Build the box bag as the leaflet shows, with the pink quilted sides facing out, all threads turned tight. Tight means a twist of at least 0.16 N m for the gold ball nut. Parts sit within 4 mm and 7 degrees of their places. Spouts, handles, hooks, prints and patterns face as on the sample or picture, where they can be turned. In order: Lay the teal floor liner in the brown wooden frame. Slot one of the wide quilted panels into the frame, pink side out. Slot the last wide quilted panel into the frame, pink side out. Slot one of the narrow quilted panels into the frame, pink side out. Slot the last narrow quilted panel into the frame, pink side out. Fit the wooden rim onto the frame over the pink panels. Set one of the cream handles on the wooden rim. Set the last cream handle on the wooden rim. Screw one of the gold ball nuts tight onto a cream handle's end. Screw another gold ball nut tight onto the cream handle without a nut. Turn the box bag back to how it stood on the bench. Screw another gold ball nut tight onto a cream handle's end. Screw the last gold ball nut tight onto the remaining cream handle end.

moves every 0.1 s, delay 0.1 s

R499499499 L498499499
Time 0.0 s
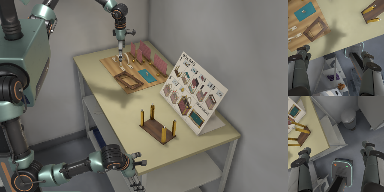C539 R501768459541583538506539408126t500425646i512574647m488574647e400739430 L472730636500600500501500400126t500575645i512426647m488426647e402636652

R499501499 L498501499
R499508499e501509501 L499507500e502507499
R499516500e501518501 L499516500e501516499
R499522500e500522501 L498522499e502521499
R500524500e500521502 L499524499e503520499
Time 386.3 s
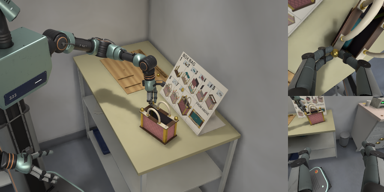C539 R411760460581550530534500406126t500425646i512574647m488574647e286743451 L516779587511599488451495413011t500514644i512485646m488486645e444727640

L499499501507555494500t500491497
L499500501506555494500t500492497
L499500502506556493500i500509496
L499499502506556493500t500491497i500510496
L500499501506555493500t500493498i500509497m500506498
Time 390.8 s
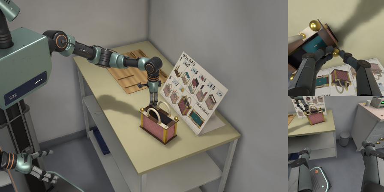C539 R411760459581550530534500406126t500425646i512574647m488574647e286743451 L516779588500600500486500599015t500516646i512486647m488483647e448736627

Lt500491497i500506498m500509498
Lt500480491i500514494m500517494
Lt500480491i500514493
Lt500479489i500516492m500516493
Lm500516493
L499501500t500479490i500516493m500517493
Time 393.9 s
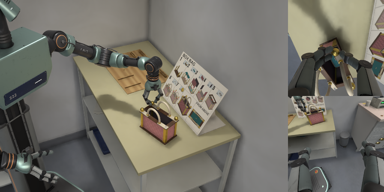C539 R412760459581550530534500406126t500425646i512574647m488574647e286743451 L517778587502600498591499541017t500517644i512484646m488483646e448735628

L498497502495446499500
L497498501494448500500t500501500i500497500m500499500
L497499501493447501500t500503501i500497501m500498500
L498500501493447501500
L498500501492447502500t500503501i500498501
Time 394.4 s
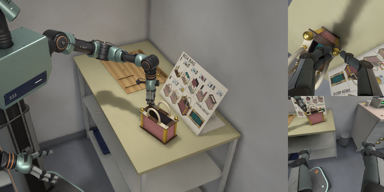C539 R412760460581550530534500406126t500425646i512574647m488574647e286743451 L516778588508599492516507599021t500519644i512481646m488481647e446730636

L498501501491448502500m500499500
L498501501491447503500
L497501500491446504500
L498500500491445506500
L498500499492445507500
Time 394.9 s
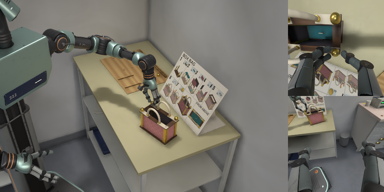C539 R412760460581550530534500406126t500425646i512574647m488574647e286743451 L515779588513598487427519565024t500521645i512480647m488480647e444724642

L499501499493445508500t500496500i500505500m500505500
L499501499495445508500
L499500499497458507500t500496500i500505500m500505500
L499499499499479504500t500500501i500501500m500501500
L499499500501506500500t500495498i500505498m500505498
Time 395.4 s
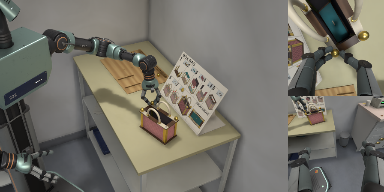C539 R412760459581550530534500406126t500425646i512574647m488574647e286743451 L516779587511599489402509481016t500517645i512485647m488484647e444727640

L498500501504534496500t500489495i500509496m500509496
L498500502505550494500t500493497i500505498m500506498
L499499502506555493500t500493497i500505498m500506498
L499499501507556493500t500490496i500508497m500509496
L500498501507556493500t500488495i500510496m500512495
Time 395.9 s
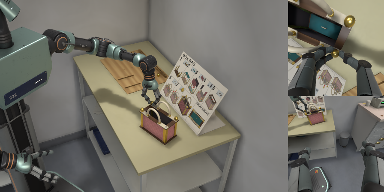C539 R412760460581550530534500406126t500425646i512574647m488574647e286743451 L516780587511599489416516552012t500515644i512486646m488485646e444726640

L500498501506556494500t500486494i500512496m500513495
L500498501506555494500t500484493i500513495m500514494
L500498500506555493500t500486494i500511496m500512495
L500498500506556493500t500489496i500508498m500509497
L499498500507557493500t500490496i500507498
